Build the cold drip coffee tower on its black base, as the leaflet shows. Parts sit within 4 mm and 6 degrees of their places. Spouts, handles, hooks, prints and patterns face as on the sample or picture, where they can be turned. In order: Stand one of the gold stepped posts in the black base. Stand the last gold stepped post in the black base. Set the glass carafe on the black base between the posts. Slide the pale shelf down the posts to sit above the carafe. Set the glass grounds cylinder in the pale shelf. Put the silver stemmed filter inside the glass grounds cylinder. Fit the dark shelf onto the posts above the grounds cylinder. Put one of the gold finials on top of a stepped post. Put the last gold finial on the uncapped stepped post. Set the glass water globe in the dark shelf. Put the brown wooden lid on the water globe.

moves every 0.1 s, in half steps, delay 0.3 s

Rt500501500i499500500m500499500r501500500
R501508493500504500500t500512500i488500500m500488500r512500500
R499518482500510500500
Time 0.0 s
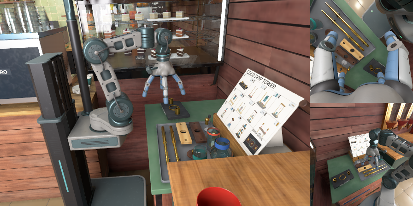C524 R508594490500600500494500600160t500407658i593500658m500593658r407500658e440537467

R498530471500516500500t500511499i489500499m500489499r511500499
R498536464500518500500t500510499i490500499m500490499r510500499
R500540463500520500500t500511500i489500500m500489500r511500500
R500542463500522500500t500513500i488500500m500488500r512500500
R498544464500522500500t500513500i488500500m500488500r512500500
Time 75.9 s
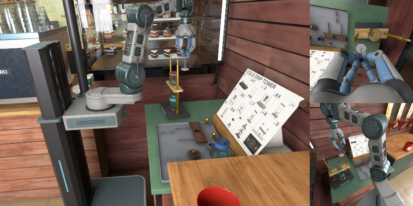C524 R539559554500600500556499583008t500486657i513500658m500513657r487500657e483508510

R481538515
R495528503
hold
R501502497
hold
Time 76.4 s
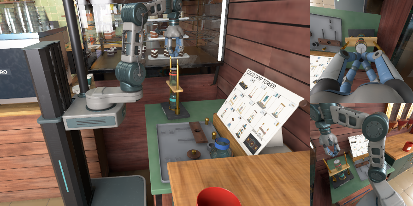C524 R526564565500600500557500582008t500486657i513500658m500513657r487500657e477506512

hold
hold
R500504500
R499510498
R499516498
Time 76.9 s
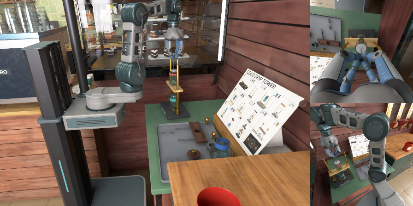C524 R526565565500600500556500583008t500486657i513500658m500513657r487500657e477506512

R500516500
R500510500
hold
hold
R502488499
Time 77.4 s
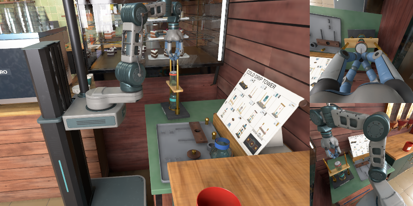C524 R526568565500600500556500583008t500486657i513500658m500513657r487500657e477506512

R500478500
R500482500t500513493i477499486m500479487r523499486
hold
R500500500
hold
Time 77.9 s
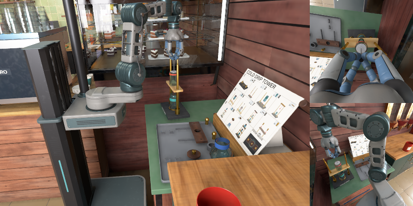C524 R526567565500600500556500583008t500486657i513500658m500513657r487500657e477506512

hold
hold
R500504500
R500508500
R500514500
R500516500
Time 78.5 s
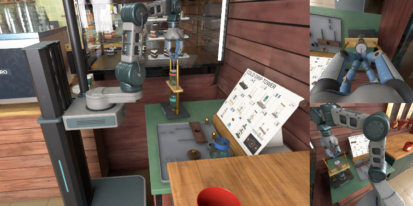C524 R526566565500600500556500583008t500486657i513500658m500513657r487500657e477506512

R500512500
hold
hold
hold
R500514500
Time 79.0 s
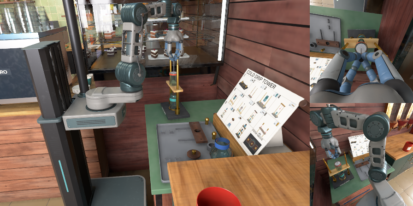C524 R526569565500600500556500583008t500486657i513500658m500513657r487500657e477506512

R500530500
R500542500
R500544500
R500544500i476499486r523499486
R500542500i476499486r523499486
R500538500i476499486r523499486
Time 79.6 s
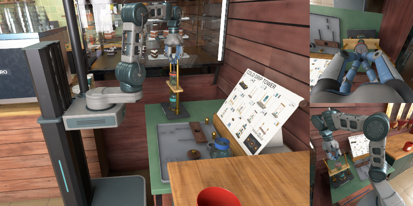C524 R526574565500600500556500583008t500486657i513500658m500513657r487500657e478507512

R500534500i476499485m500478486r523499486
R500520500i476499485r523499486
Ri476499485r523499486
Ri476499486r523499486
Ri476499486r523499486
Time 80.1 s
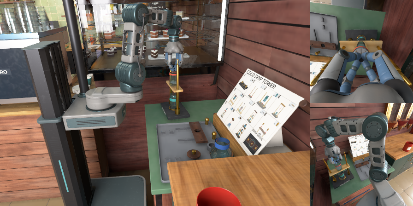C524 R526584565500600500556500583008t500486657i513500658m500513657r487500658e479507512

Ri476499486r523499486
Rt500506497i488499494m500489494r512499494
Rt500501500i500500499m500499500r501500500
R500496500t500498500i502500500m500502500r498500500
Rt500496500i504500500m500504500r496500500
R500488500t500490499i511500499m500510499r489500499
R500474500t500477500i523500499m500523500r476500499
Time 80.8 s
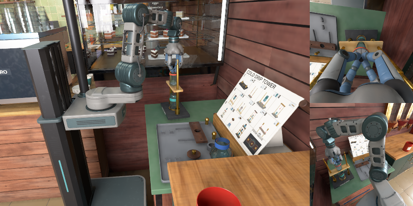C524 R526586565500600500556500583009t500485657i514500658m500514657r486500658e479507512

R502448499t500472500i532500499m500532500r468500499
R503420498t500469501i532500500m500533501r468500500
R517404497500502500500i522500500m500523500
R539404492t500489500
R565426482498504501500
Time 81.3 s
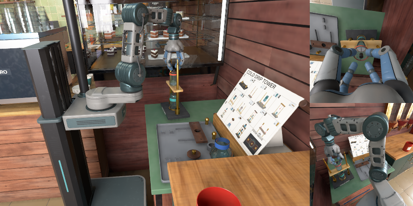C524 R526580565500600500556500583052t500463657i535500658m500534658r465500658e478507512

R587458467
R589500455500504500500
R580538442500504500500
R560566435500504500500
R542582431
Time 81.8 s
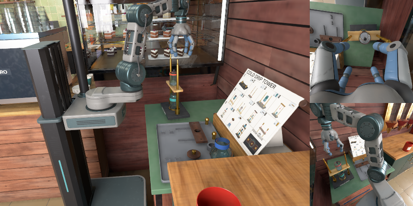C524 R538559561500600500558500581094t500443658i556500658m500557658r444500658e484508516

R529588429502504499500
R520588429501504497500
R512588431499504498500
R507588430
R503588427500504500500
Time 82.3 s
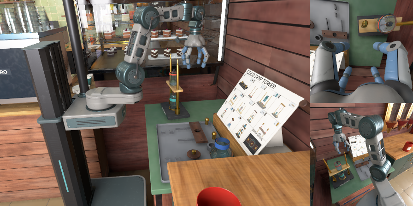C524 R552574547499600500560500580095t500443658i557500658m500557658r443500658e491510509

R499586425
R497584424500504500500
R494584423
R491584423499504498500
R489584423
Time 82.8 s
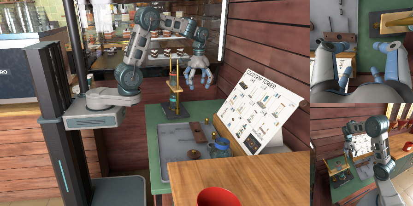C524 R555599526500600500563500577095t500443658i557500658m500557658r443500658e492511500

R489584426500504500500
R490586428500504500500
R490586432
R490584441499504498500
R494574460
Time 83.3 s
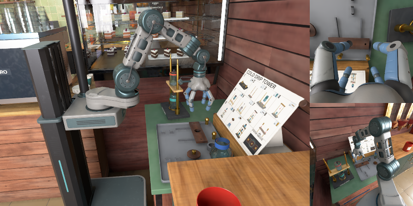C524 R553620508500600500565500576095t500443658i557500658m500557658r443500658e497514492

R495554480
R499532494
R499512498
hold
hold
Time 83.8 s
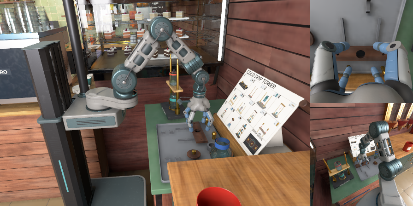C524 R551642493500600500567500574095t500443658i557500658m500557658r443500658e506521487

hold
hold
R500512500
R501524502
R503528501
R503524501
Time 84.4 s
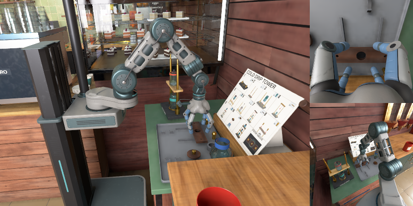C524 R551644493500600500567500574095t500443658i557500658m500557658r443500658e507522487

R500514500
hold
hold
Rt500505500i495500500m500495500r505500500
hold
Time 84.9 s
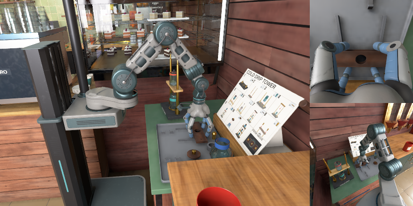C524 R551649493500600500567500574095t500443658i557500658m500557658r443500658e511525488

Rt500505500i495500500m500495500r505500500
Rt500505500i495500500m500495500r505500500
Rt500505500i495500500m500495500r505500500
Rt500500499i495500500m500495500r501500500
Rt500507499i489500498m500489498r512500498
Rt500515496i477500494m500477494r524500494
R500496500t500522494i468500489m500467489r534500489
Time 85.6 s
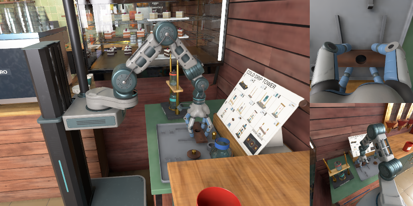C524 R551649493500600500567500574083t500449657i550500658m500551658r449500658e510525488

R501480502i469500490m500468490r532500490
R501458506
R504432523
R508414539500498500500t500519495
R512406555
R512404562501498502500
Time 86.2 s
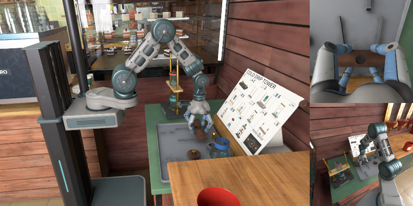C524 R551645494500600500567500574077t500452656i548500657m500549657r451500657e508523488

R513406568
R512408571500498500500
R510408572500496500500
R508408571
R505408571
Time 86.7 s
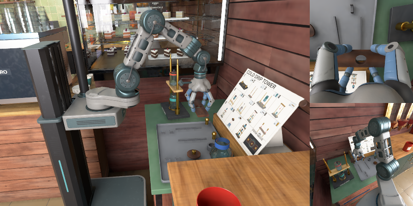C524 R554619509500600500566500575077t500452656i548500657m500549657r451500657e497514494

R502406570500498500500
R497406568500496500500e489496522
R492404564501496502500
R484404562501496502500
R479402560500496500500
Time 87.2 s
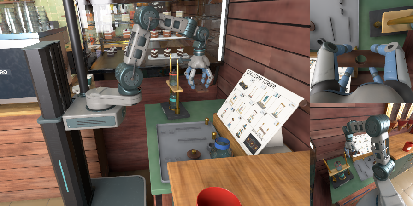C524 R555594528501600500564500576077t500452656i548500657m500549657r451500657e491510501

R468404557500494500500
R460408555
R451414555500496500500
R440424561498494501500
R429442565498494501500
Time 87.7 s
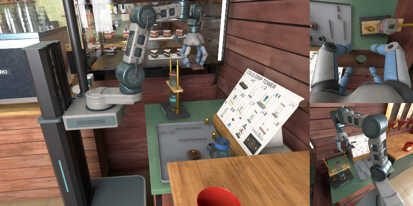C524 R549569544501600500561499579077t500452656i548500657m500549657r451500657e487509507

R423462568501494502500
R427494562
R440522549500496500500
R467536527
R490536510
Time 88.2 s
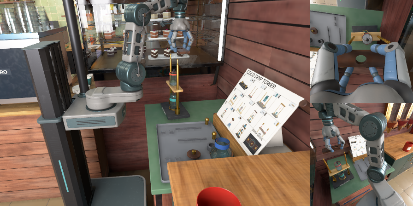C524 R532553560500600500558500582077t500452656i548500657m500549657r451500657e481507514

R500524500
hold
hold
hold
R500502500500498500500
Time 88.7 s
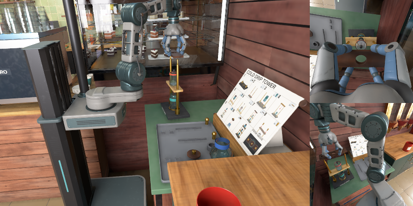C524 R526560565500600500557500582077t500452656i548500657m500549657r451500657e477506514

R499504498
R499506498
R499508498
R500514500
R500516500
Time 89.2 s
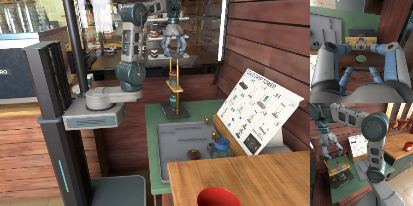C524 R526561565500600500556500583077t500452656i548500657m500549657r451500657e477506513

R500512500e495498503
hold
hold
hold
hold
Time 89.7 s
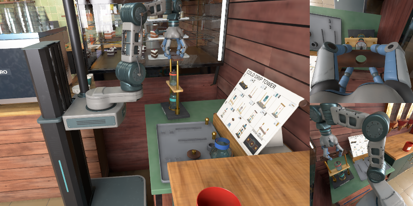C524 R526564565500600500556500583077t500452656i548500657m500549657r451500657e477506513

R500512500
R500524500
R502530499
R502526499
R500516500
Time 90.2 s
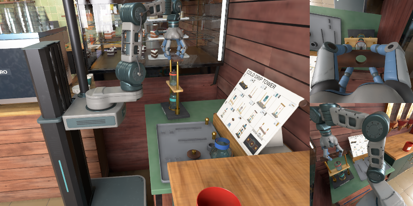C524 R526565565500600500556500583077t500452656i548500657m500549657r451500657e476506513

hold
hold
Rt500514497i477500494m499476494r524500493
R500498500t500505500i492500499m500492499r508500499
R500496500t500499500i501500500m500501500r499500500
R500494500t500497500i503500500m500503500r497500500
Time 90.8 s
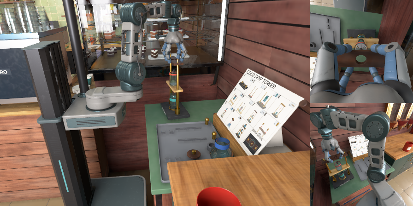C524 R526570565500600500556500583078t500452657i548500657m500549657r451500657e476506513

R499488498t500496500i505500500m500505500r495500500
R499482498t500491500i509500500m500508500r492500500
R495476496t500491500i509500500m500508500r491500500
R492476493t500495500i505500500m500505500r495500500
R493484495t500499500i501500500m500501500r499500500
hold
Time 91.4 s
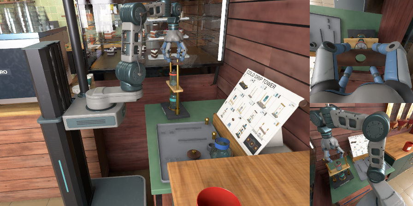C524 R526569565500600500556500583086t500448657i552500657m500553657r447500657e476506513

hold
hold
hold
R492488486500502500500t500512500i488500500m500488500r512500500
R489476467502502499500
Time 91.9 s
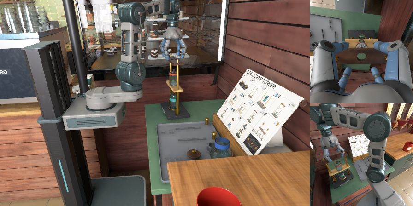C524 R525565564500600500556500583098t500441657i558500657m500558657r441500658e475506512

R498466439503504498500t500512500i488500500m500488500r512500500
R513464417503504496500t500511500i488500500m500488500r512500500
R529472401503506496500t500511500i488500500m500488500r512500500
R541486397503506496500t500511500i488500500m500488500r513500500
R550512401502506495500t500511500i488500500m500488500r513500500
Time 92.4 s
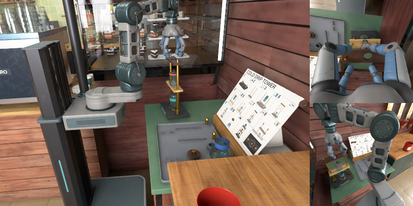C524 R524559556502600502558498582073t500454657i547500658m500547658r453500658e472505507

R558536410503506494500i492500500r508500500
R558560424501506493500t500505498i491500497m500491497r509500497
R556574437500508491500t500503500i496500500m500495500r504500500
R553588452499508489500t500505499i492500497m500492497r509500497
R552594462499506489500t500511496i483500493m500483493r518500493
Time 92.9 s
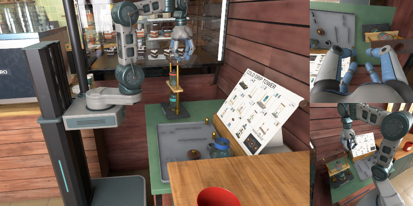C524 R536562531507600504562493578041t500470657i530500657m500530658r470500658e469505495

R550600470499506489500t500500501i499500500m500499500r502500500
R547602478500508491500t500505498i492500497m500491497r508500497
R547604485501508490500t500494503i509500504m500508504r491500504
R547604490501508490500t500497502i507500504m500508504r492500504
R544606493501508490500i508500504m500509504r491500504
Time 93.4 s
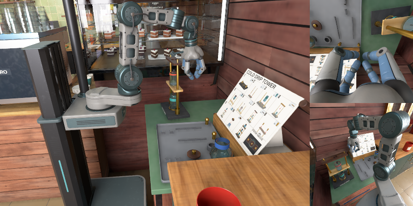C524 R549583520513599503565489575020t500478654i517500653m500517653r484500653e474505494

R545606498503508489500
R541608500502508487500r498500500
R536608503500508488500
R528606505501508490500
R519598505501506490500
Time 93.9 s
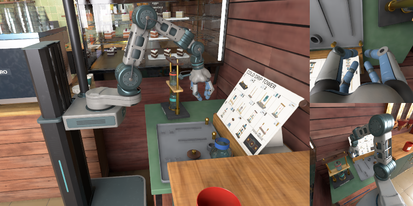C524 R562613517522598504570482569033t500473658i526500657m500526658r474500658e489509497

R509574504502504492500
R505548504
R502522503
R501508502499500498500
hold
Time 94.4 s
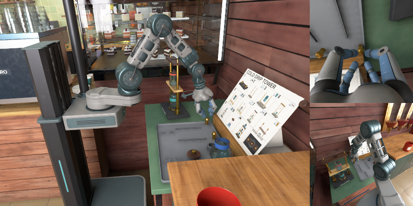C524 R568637518529596504572476565034t500473658i526500658m500526658r474500657e505518503

hold
hold
R500516500
R500530500
R503536501
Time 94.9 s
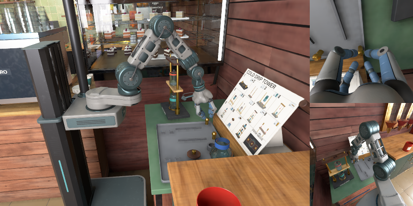C524 R568639518529596503572476565034t500473658i526500658m500526658r474500657e507520504

R502532499
R499518498
hold
R498500501
hold
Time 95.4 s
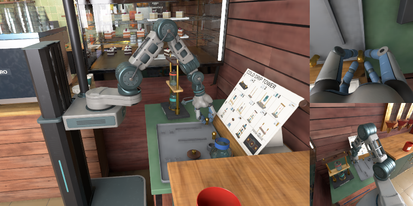C524 R568646518529596503572476565034t500473658i526500658m500526658r474500657e511524505

hold
Rt500505500i495500500m500494500r505500500
hold
Rt500505500i495500500m500494500
Rt500505500i495500500m500494500r505500500
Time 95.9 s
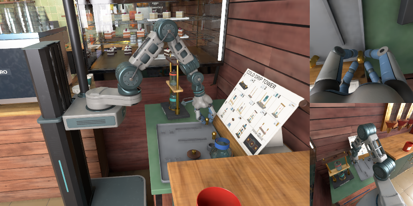C524 R568647518529596503572476565033t500474658i526500658m500526658r474500657e511524505

Rt500505500i495500500m500494500r505500500
Rt500500499i495500500m500499500r501500500
Rt500503498i497500498m500495497r504500498
Rt500507496i491500495m500489494r510500495
Rt500511496i487500493m500484492r515500493
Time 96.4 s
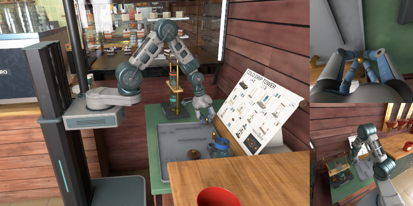C524 R568646518529596503572475565021t500480659i520500658m500519659r479500658e511524505

Rt500509497i489500495m500488495r511500495
R500490500t500508497i490500495r511500495
R500472500500498500500
R498446505500494500500m500488494
R495420512500492500500
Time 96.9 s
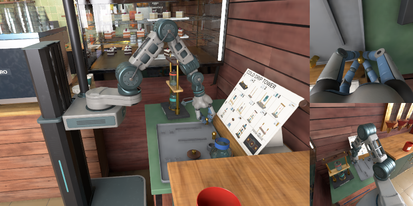C524 R568646518529596503572476565019t500480658i518500657m500519658r480500657e511524505

R493404524500488500500t500509496i488500494m500486493r512500494
R488398536500486500500t500510495i487500493m500485492r514500493e437462485
R486398545500484500500t500511495i485500493m500484492r515500493e439468489
R486400549500484500500
R487402555500482500500
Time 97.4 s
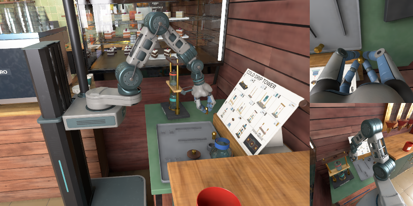C524 R567628522529595505567475570019t500480658i518500657m500518658r480500657e502516503

R488402557500482500500
R489400554501482502500
R493400552501480502500
R493400550500480500500
R489400550500480500500
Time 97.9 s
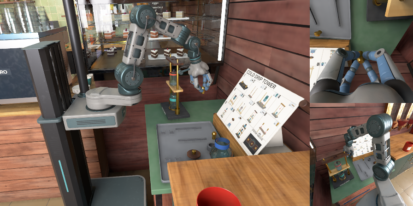C524 R564605533529595509557475578019t500481657i518500657m500518658r480500657e487509501

R479402553500478500500
R471408555500476500500
R461414558500476500500
R452420561500476500500
R441430563500476500500
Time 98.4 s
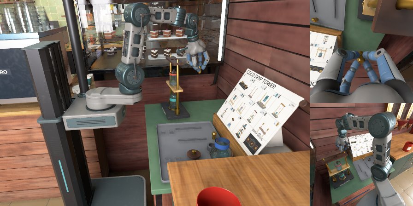C524 R560579547526595514542475587019t500481657i518500657m500518658r480500657e481507503

R435436564500474500500
R431442566497474499500
R428448568497474499500
R424458570499472498500
R421466567499472498500
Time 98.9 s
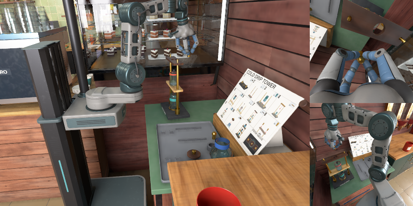C524 R547559563523595520521475595019t500481657i518500657m500518658r480500657e476506506

R428484559500474500500
R440510549499476503500
R462530530501482502500
R483536514
R495528503501496502500
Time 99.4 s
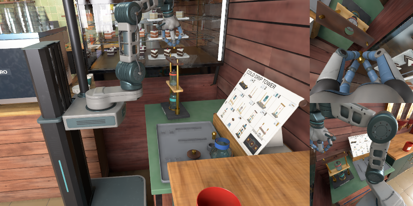C524 R525549581518595523495477597019t500481657i518500657m500518658r480500657e471505511

R502514499
R502504499501500502500
hold
hold
hold
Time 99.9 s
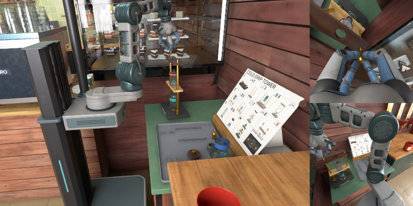C524 R522556584515596525489477597019t500481657i518500657m500518658r480500657e471505510

R499502498
R497504499
R496504500
R496506500
R498514501
R500522500
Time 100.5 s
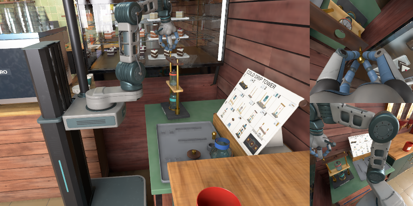C524 R522556584515596525489476597019t500481657i518500657m500518658r480500657e471505510

R501526497
R499524498
R499514498
R500504500
hold
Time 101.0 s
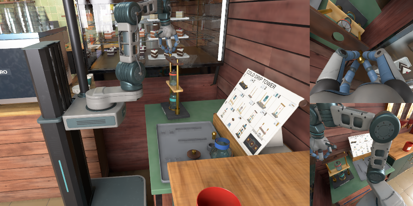C524 R521561584515596525489476597019t500481657i518500657m500518658r480500657e470505509

hold
Rt500505497i492500496m499492496r508500496
R500498500t500499500i501500500m500501500r501500500
Rt500498500i502500500m500502500r498500500
R500498500t500496500i504500500m500504500r496500500
R500496500t500494500i507500500m500507500r493500500
